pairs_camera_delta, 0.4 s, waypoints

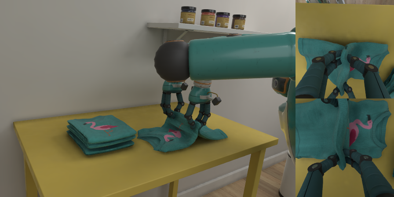R 98 63 996, -2 99 12, -83 5 -56, 3, tips 0 -17 145, 12 2 147, -12 4 145. L 171 94 894, -9 93 34, -84 11 -53, 3, tips 0 11 146, 12 -11 146, -12 -8 147. Base. Camera 1138, 7 -96 -25

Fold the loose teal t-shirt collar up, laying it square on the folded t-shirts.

R: position x=-13 y=-25 z=-18 rotation rx=+0.0 ry=-0.1 rz=+0.0 grip=-3 thumb thumb_x=+0 thumb_y=+28 thumb_z=-14 index index_x=+0 index_y=-23 index_z=-12 middle middle_x=+0 middle_y=-18 middle_z=-9 | L: position x=-14 y=-26 z=-17 rotation rx=-0.1 ry=+0.0 rz=+0.0 grip=-3 thumb thumb_x=+0 thumb_y=-29 thumb_z=-17 index index_x=+0 index_y=+21 index_z=-10 middle middle_x=+0 middle_y=+25 middle_z=-13 | base forward=+0 left=+0 turn_left=+0.0
